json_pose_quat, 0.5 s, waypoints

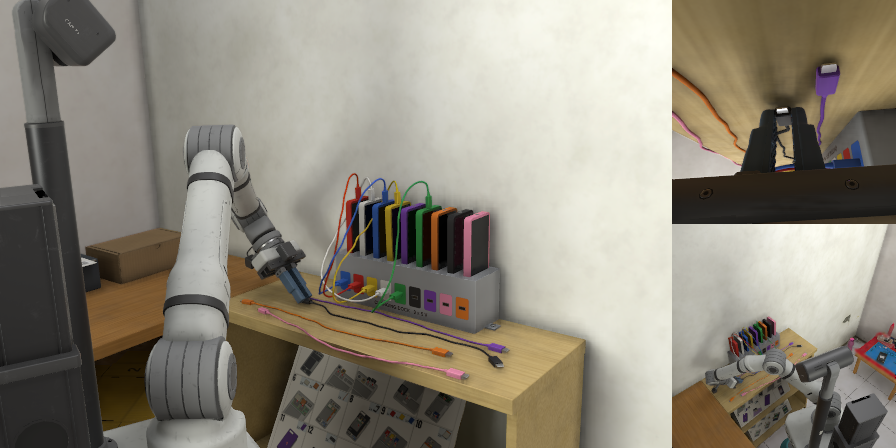R 422 392 21, 27 -62 -74, 92 39 1, 12. Camera -184 -921 532, 45 86 -24, 88 -47 -4
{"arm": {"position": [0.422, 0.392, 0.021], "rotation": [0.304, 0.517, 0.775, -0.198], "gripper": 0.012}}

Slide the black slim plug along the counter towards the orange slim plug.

{"arm": {"position": [0.389, 0.455, 0.016], "rotation": [0.309, 0.497, 0.788, -0.190], "gripper": 0.000}}
